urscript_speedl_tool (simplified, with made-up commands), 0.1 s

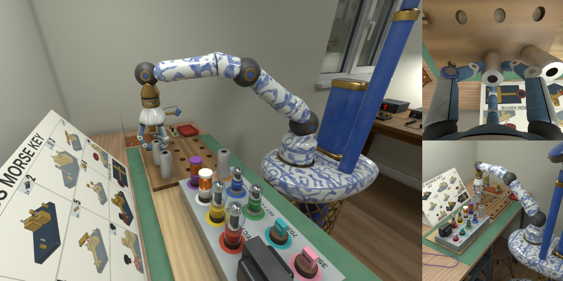R -198 328 634, 1 100 1, -12 2 -99, 37, tips 0 -26 146, 22 13 146, -24 14 146. Base. Camera 434, 1 44 90, 100 -1 0

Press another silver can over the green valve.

speedl(in_tool([0.000, 0.000, -0.008, 0.00, 0.00, 0.00]), a=5)
rq_move(217)
set_thumb([0.000, 0.000, 0.000])
set_index([0.000, 0.000, 0.000])
set_middle([0.000, 0.000, 0.000])
set_base([0.000, 0.000, 0.00])
